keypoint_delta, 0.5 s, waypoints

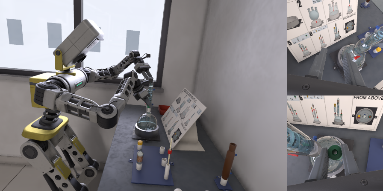R 67 364 1030, 56 79 24, 39 0 -92, 25. L 63 252 1239, 57 67 -47, -63 0 -77, 31. Base. Camera 579, 3 29 96, 100 -9 0

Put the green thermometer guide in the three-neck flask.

R499513500512498478493499523 L500500500 B501500500
